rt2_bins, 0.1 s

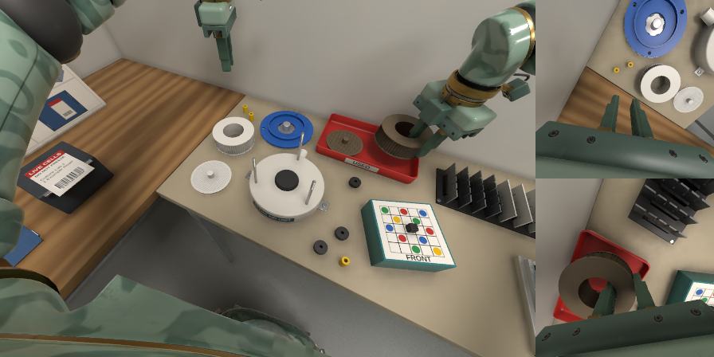R 599 -203 84, 1 1 -100, -84 -54 -1, 29. L 661 266 166, 1 0 -100, -98 -22 -1, 20. Base. Head 17 56. Camera 206 21 406, 54 17 -83, 30 -95 0

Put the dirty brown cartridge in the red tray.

0 126 130 118 128 128 128 200 128 128 128 128 128 128 208 128 128 128 128 128
